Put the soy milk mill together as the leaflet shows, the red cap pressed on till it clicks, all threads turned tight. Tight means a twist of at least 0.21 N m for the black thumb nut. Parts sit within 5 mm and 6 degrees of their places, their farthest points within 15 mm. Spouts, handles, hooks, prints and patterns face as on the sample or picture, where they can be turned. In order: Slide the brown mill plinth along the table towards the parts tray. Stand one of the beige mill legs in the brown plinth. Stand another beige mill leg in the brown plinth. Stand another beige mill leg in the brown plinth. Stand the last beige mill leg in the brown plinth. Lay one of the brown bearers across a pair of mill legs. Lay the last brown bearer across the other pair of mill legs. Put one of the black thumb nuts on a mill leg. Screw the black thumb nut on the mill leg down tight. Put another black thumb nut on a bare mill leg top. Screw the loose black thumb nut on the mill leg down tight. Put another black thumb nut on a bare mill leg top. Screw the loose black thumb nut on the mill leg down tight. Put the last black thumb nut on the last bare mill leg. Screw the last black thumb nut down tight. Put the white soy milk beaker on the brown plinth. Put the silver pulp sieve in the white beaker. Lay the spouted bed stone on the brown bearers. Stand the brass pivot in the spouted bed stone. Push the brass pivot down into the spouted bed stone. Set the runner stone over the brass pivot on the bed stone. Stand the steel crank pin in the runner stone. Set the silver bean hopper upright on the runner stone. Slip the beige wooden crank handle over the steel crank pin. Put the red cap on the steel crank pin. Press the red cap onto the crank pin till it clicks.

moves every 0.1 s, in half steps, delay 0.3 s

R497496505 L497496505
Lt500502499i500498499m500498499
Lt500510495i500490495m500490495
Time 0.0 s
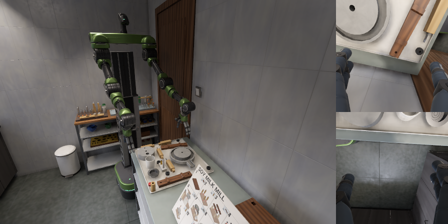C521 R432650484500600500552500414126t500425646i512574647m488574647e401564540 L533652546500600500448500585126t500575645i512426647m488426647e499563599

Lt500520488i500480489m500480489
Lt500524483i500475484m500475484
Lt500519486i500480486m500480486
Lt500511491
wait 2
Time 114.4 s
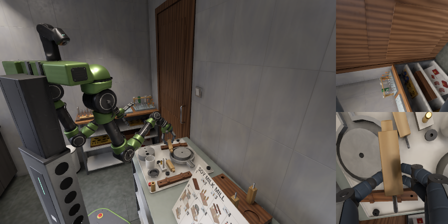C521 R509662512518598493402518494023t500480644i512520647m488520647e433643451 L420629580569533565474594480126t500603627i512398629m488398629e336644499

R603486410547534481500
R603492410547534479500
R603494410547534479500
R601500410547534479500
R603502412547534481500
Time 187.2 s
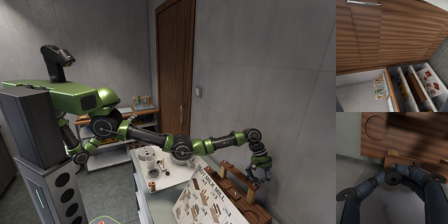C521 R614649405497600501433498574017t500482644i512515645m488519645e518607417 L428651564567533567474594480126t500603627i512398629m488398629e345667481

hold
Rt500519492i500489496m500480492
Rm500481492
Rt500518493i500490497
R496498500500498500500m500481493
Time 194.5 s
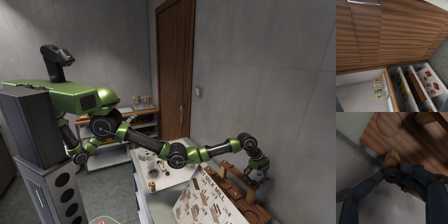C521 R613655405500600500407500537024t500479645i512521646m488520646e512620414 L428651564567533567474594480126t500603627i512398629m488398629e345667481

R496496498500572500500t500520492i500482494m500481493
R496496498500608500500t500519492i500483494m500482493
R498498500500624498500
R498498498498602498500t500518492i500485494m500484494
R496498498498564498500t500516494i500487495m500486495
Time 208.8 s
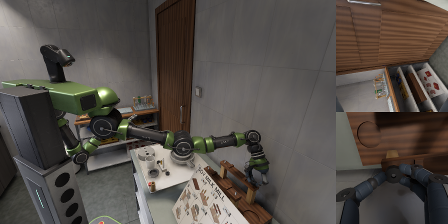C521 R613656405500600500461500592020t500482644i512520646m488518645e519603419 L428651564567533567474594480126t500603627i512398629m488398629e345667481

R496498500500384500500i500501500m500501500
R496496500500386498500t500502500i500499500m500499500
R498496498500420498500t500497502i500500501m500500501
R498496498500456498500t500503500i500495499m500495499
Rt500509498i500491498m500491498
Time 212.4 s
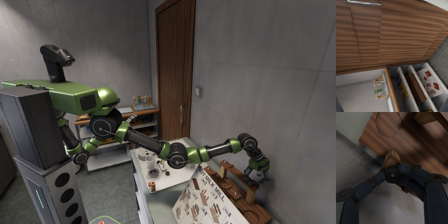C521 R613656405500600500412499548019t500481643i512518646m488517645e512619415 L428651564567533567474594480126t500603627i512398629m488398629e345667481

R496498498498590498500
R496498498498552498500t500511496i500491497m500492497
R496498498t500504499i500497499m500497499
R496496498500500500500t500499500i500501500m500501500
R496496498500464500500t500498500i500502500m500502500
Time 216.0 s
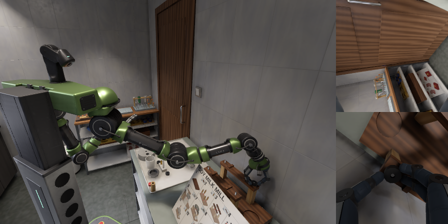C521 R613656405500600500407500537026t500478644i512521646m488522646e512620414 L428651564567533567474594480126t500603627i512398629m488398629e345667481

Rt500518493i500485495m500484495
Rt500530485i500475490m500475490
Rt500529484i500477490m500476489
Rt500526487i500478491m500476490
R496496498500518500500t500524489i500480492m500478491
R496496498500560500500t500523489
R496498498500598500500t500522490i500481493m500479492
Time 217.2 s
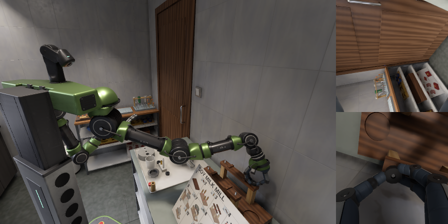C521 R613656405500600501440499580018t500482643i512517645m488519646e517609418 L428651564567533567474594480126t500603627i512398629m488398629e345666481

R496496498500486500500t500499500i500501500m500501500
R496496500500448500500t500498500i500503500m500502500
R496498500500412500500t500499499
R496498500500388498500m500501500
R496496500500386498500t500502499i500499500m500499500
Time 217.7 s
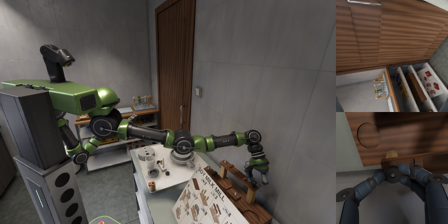C521 R613656405500600500457500590022t500480644i512519646m488520646e518606419 L428651564567533567474594480126t500603627i512398629m488398629e345667481

R498496498500416498500
R498496498500452498500
hold
Rm500499499
hold
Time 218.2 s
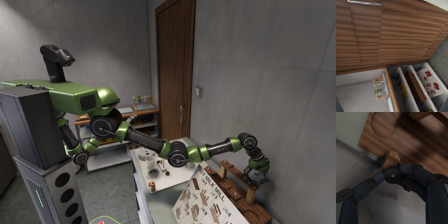C521 R613656405500600500409500541023t500480643i512520646m488521646e512619415 L428651564567533567474594480126t500603627i512398629m488398629e345667481

R496498498500500500500t500496502i500502501m500501500
Rt500510497i500491497m500489497
Rt500523490i500480493m500479493
Rt500532483i500474488m500473488
R498496500500510500500t500529484i500477489
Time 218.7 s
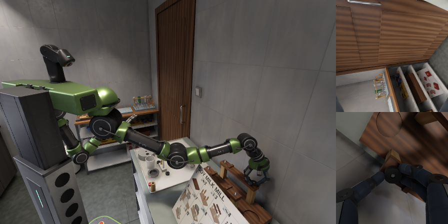C521 R613656405500600500407500537021t500480643i512518645m488519646e512620414 L428651564567533567474594480126t500603627i512398629m488398629e345667481

R496496500500546500500t500528485i500477490m500475489
R496496500500588500500t500526487i500478491m500476490
R496496498500616500500i500479491m500477490
R498496498498618498500t500525488
R498498498498586498500t500524489m500478491
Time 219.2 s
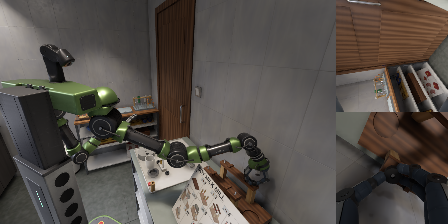C521 R613656405499600500417499556018t500482642i512516645m488518645e513617416 L428651564567533567474594480126t500603627i512398629m488398629e345667481

R498498498498548498500t500517493i500485495m500484494
R496496498t500505498i500496499m500495499
R496496498500498500500t500499500i500501500m500501500
R496496500500462500500t500498500i500502500m500502500
R498496500500424500500i500502500m500502500
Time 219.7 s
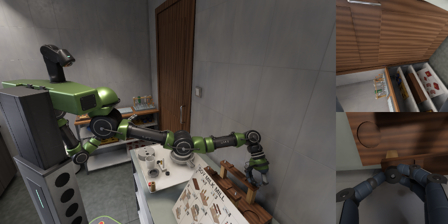C521 R613656405500600500461500592019t500481643i512517645m488518646e519603419 L428651564567533567474594480126t500603627i512398629m488398629e345667481

R496496500500392500500
R496496500500380498500t500502500i500499500m500499500
R496496498500404498500t500502499
R498498498500442498500t500503499m500497499
R498498500500476498500
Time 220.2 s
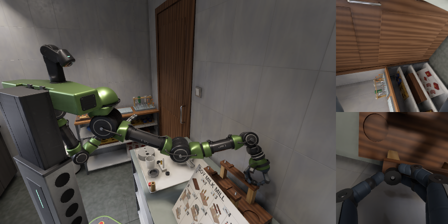C521 R613656406499600500420499559024t500479643i512519645m488521646e514616416 L428651564567533567474594480126t500603627i512398629m488398629e345667481

R498498500t500503499
Rm500496499
Rt500496502i500501501m500500501
Rt500506499i500494498m500493498
Rt500520493i500484494m500482494
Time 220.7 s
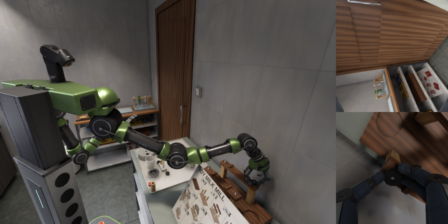C521 R613656405500600500407500537023t500479643i512518645m488521646e512620414 L428651564567533567474594480126t500603627i512398629m488398629e345667481

Rt500532483i500474488m500473488
R496496498500502500500t500529484i500480491
R496496500500534500500t500525487i500484493m500474489
R496496500500576500500t500518492i500492497m500479492
R498498500500610500500t500512496i500497500m500484495
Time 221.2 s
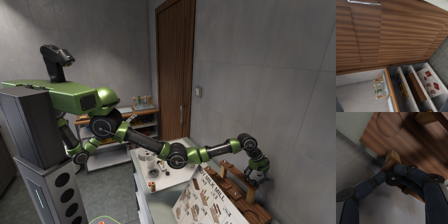C521 R613656405500600500407500537014t500484642i512509643m488520646e512620414 L428651564567533567474594480126t500603627i512398629m488398629e345667481

R498498500500624500500i500498500m500482494
R498498498498598498500t500513495i500497499m500480493
R496498496498560498500t500512496m500482494
R496498498498524500500t500505498i500498499m500492498
R496498498500506500500t500499500i500501500m500501500
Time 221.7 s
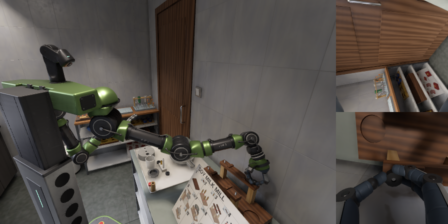C521 R613656405500600501452499588014t500483643i512509644m488521646e518607419 L428651564567533567474594480126t500603627i512398629m488398629e345666481

R496496500500472500500t500498500i500502500m500502500
R496498500500434500500t500497500i500504500m500503500
R496498500500400500500
R496498500500382500500m500502500
R498496500500396498500t500502499i500499500m500498500
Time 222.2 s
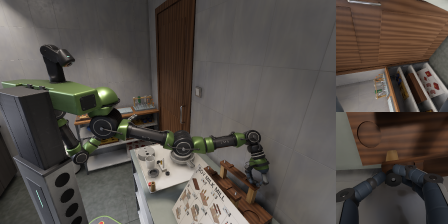C521 R613656405500600500448500586019t500480643i512510643m488523646e517608418 L428651564567533567474594480126t500603627i512398629m488398629e345667481

R498496498498430498500i500499500
R498496498500466498500
Rm500499500
Rt500501500
hold
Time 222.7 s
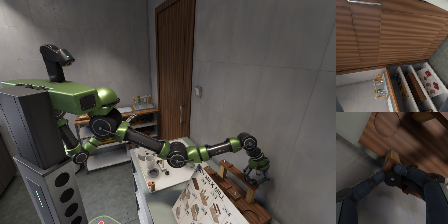C521 R613656405500600500407500538020t500480642i512512644m488522646e512619415 L428651564567533567474594480126t500603627i512398629m488398629e345667481

Rt500499502i500503502m500496499
Rt500508499i500496500m500489497
Rt500512497i500493498m500487496
Ri500492497
R498498500500522500500t500512496i500493498m500486496
R496498500500564500500i500495499m500485496
R496498500500602500500i500496500
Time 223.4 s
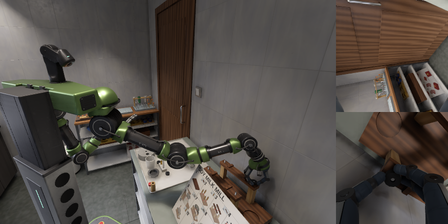C521 R613656405500600500407500537015t500482643i512508643m488521646e512620414 L428651564567533567474594480126t500603627i512398629m488398629e345667481

R496500500500622500500t500508497i500499500m500488497
R498498498498608498500t500506498i500500501m500489497
R498500496498572498500t500504499i500502501m500491498
R496498498498534500500t500502499i500501500m500495499
Rt500501500i500499500m500499500
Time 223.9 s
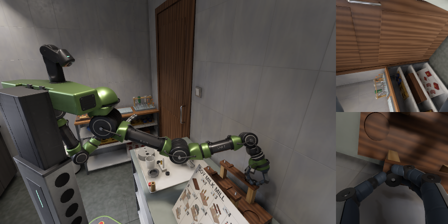C521 R613656405500600501441499581014t500483643i512508644m488521647e517608418 L428651564567533567474594480126t500603627i512398629m488398629e345666481

R496496500500482500500t500499500i500501500m500501500
R498498500500446500500t500498500i500502500m500503500
R498498500500410500500t500497500i500504500m500504500
R496498500500386500500t500497500i500504500
R498496500500384498500t500497500m500501500
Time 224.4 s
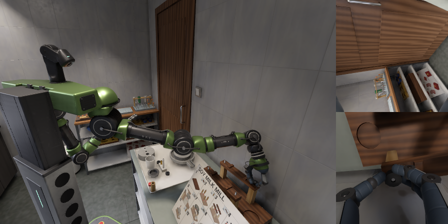C521 R613656405500600500456500590017t500481644i512509645m488522647e518607419 L428651564567533567474594480126t500603627i512398629m488398629e345667481

R498496498498416498500
hold
R498496498500486498500t500501500
R496498498
hold
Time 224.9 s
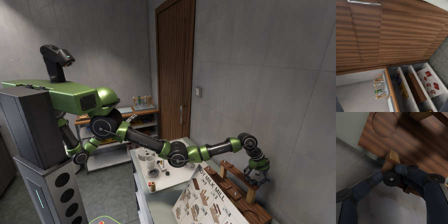C521 R613656405500600500408500539025t500477644i512513645m488525647e512619415 L428651564567533567474594480126t500603627i512398629m488398629e345667481

hold
hold
R500498504
R504498508t500501502i500506502m500495500
Rm500494500
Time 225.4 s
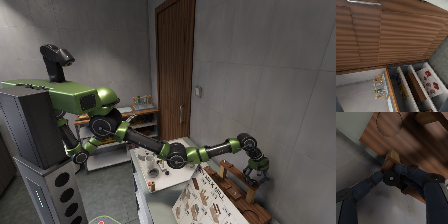C521 R613656405501600500407501536025t500477644i512513645m488525647e512620414 L428651564567533567474594480126t500603627i512398629m488398629e345667481

Rt500507498i500496499m500491497
Rt500514494i500487496m500488495
R498496498500506500500t500510496i500489497m500493497
R496496498500542500500t500511496i500488497m500491497
R494496498500584500500t500512496i500488496m500490497
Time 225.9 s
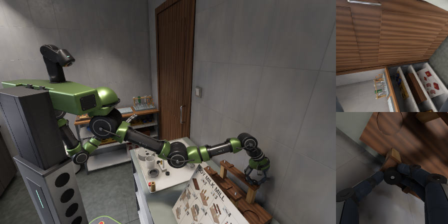C521 R614656406500600500407500537020t500480644i512516646m488519646e512619415 L428651564567533567474594480126t500603627i512398629m488398629e345667481

R494496498500616500500
R494496496500620500500i500489496
R494496494498590498500t500513496
R494498494498552498500t500510497i500491497m500492498
R494496494t500503499i500497499m500497499
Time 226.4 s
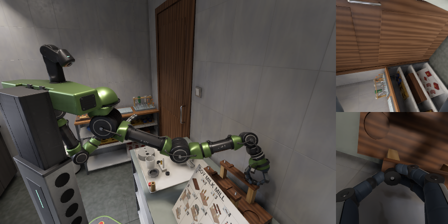C521 R613656406500600501441499581019t500480644i512514646m488518646e517609418 L428651564567533567474594480126t500603627i512398629m488398629e345667481

R494494496500500500500t500499500i500501500m500501500
R494494496500464500500t500498500i500502500m500502500
R496496498500424500500t500497500i500503500m500503500
R496498500500392500500t500497500
R496498500500380500500t500499500i500501500m500501500
